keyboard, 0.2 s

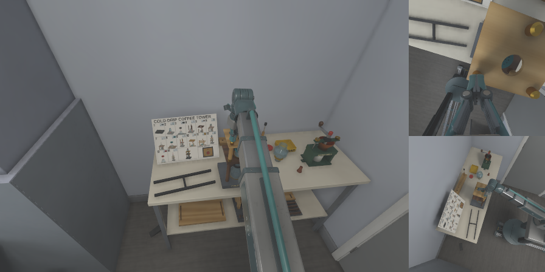R 135 563 660, -5 99 9, 90 0 44, 0. Camera 921, 0 64 77, 100 0 0

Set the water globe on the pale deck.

> d15 r9 w9 e2
